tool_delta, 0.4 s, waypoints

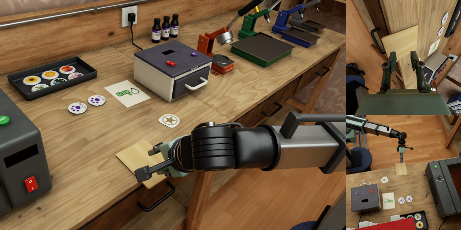R 23 506 473, -36 75 55, -48 -65 58, 36. Camera 570, 7 61 79, 99 -11 0

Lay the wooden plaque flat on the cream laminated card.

R507450492441491508496
